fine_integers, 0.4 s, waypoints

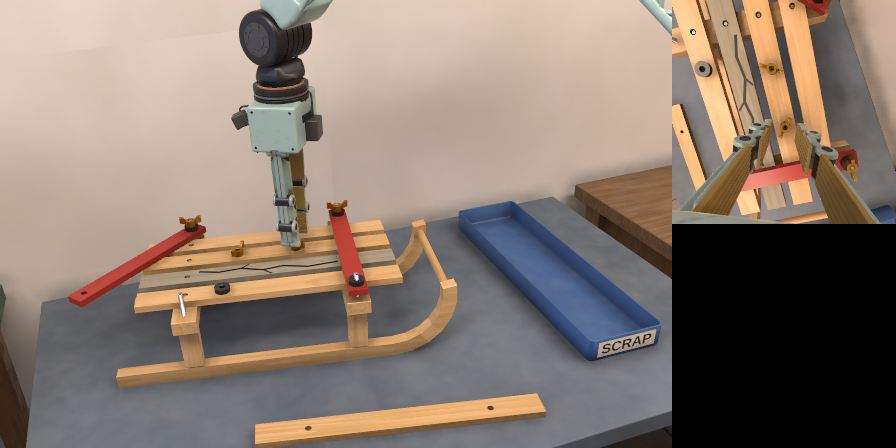R 816 208 193, 0 0 -100, 62 -78 0, 40. Base. Camera -97 773 764, 72 -52 -47, -61 -79 -5
81608,20850,19318,-29629,-10376,38,4000,0,0,0

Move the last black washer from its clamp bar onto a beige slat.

76801,20860,21433,-30986,-5039,-5,4003,5,-6,-3
